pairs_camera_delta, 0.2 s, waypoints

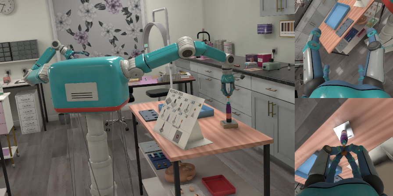R 490 -22 1954, 10 97 23, -93 17 -33, 8, tips 0 -10 122, 11 0 121, 0 11 121, -11 0 122. L -480 -255 2322, 81 58 5, 0 8 -100, 126, tips 0 73 123, 73 0 123, 0 -73 123, -73 0 123. Base. Camera 658, -9 -97 -22

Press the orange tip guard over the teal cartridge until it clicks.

R: position x=+0 y=+8 z=+2 grip=-8 thumb thumb_x=+0 thumb_y=+27 thumb_z=-22 index index_x=-35 index_y=+0 index_z=-34 middle middle_x=+0 middle_y=-37 middle_z=-36 ring ring_x=+36 ring_y=+0 ring_z=-35 | base forward=+0 left=+0 turn_left=+0.0
